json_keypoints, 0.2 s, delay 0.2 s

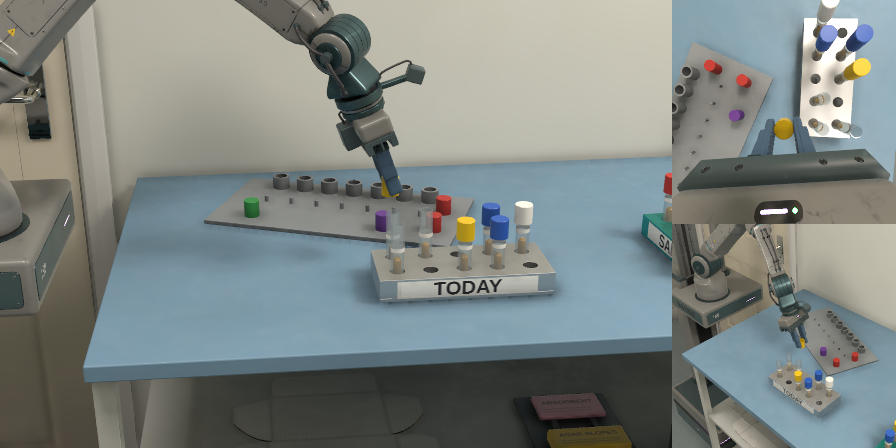R 685 -34 981, 33 6 -94, 13 -99 -2, 25. Base. Camera 501 -1449 1492, 7 92 -38, 100 -8 -1
{"arm": {"points": [644.9, -40.8, 1093.9, 681.9, -11.2, 981.3, 687.8, -56.3, 980.6]}, "base": [0.0, 0.0, 0.000]}

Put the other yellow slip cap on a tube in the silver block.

{"arm": {"points": [686.3, -96.9, 1101.7, 724.6, -69.4, 989.3, 729.8, -111.6, 988.8]}, "base": [0.1, 0.0, 0.000]}
